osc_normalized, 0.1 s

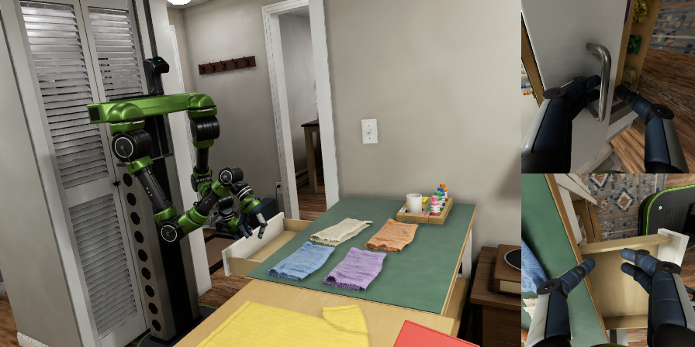R 524 -99 889, 1 0 -100, -100 5 -1, 36, tips 0 -27 145, 12 26 146, -12 26 147. L 305 163 722, 78 0 -62, -62 -1 -78, 20, tips 0 19 144, 12 -18 147, -12 -18 147. Base. Camera 1378 -1255 1437, -55 81 -22, 83 54 -12

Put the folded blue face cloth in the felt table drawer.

[0.000, 0.000, 0.000, 0.000, 0.000, 0.000, 0.43, 0.000, 0.000, 0.000, 0.000, 0.000, 0.000, 0.000, 0.000, 0.000, 0.000, 0.000, 0.000, 0.000, 0.000, 0.000, 0.68, 0.000, -0.008, 0.005, 0.000, 0.009, -0.001, 0.000, 0.013, 0.000, 0.000, 0.000, 0.000]
